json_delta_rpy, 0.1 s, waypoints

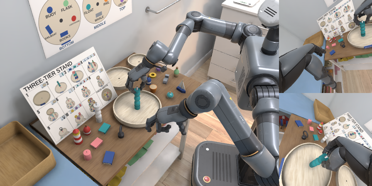R 598 123 148, 0 0 -100, 87 48 0, 21, tips 12 28 123, 25 65 124, 6 66 123, -13 40 60. L 421 435 266, 0 0 -100, -100 0 0, 96, tips 17 13 122, 29 -106 123, 6 -107 125, -13 -40 67. Base. Camera 393 1018 970, 16 -72 -68, -98 -21 0

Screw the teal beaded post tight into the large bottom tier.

{"right": {"position": {"x": 2.6, "y": -0.5, "z": -1.1}, "rotation": {"roll": -0.4, "pitch": -0.1, "yaw": -19.6}, "grip": 0.05, "thumb": {"thumb_x": 10.5, "thumb_y": 27.0, "thumb_z": -10.2}, "index": {"index_x": -1.0, "index_y": -12.5, "index_z": -4.1}, "middle": {"middle_x": 0.0, "middle_y": -9.8, "middle_z": -4.0}, "ring": {"ring_x": 0.0, "ring_y": 1.0, "ring_z": -3.0}}, "left": {"position": {"x": 1.0, "y": -0.1, "z": -0.8}, "thumb": {"thumb_x": 0.0, "thumb_y": -0.3, "thumb_z": 0.1}, "ring": {"ring_x": 0.1, "ring_y": 0.0, "ring_z": -0.1}}}
